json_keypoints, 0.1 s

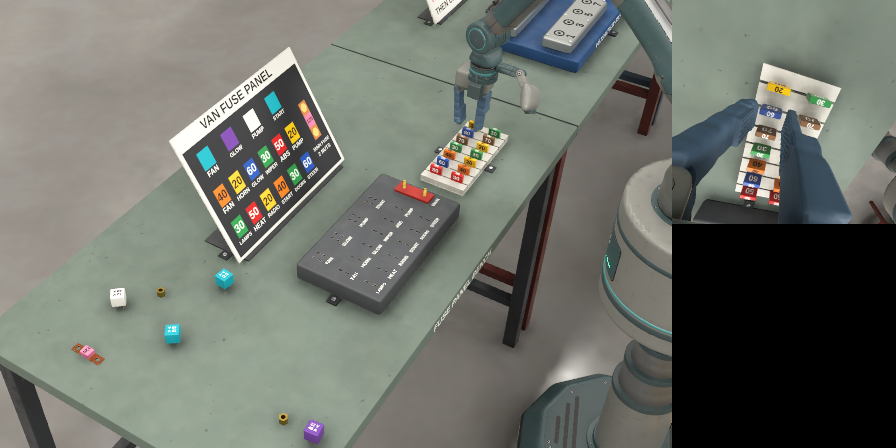R 503 -323 60, 0 0 -100, -95 30 0, 32. Base. Camera 385 1492 1346, 18 -72 -67, -97 -25 0
{"arm": {"points": [502.6, -322.4, 180.0, 527.7, -330.5, 60.1, 478.0, -315.0, 59.9]}, "base": [0.0, 0.0, 0.000]}

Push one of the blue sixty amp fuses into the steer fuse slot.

{"arm": {"points": [503.3, -323.2, 175.6, 528.5, -331.3, 55.7, 478.8, -315.8, 55.5]}}
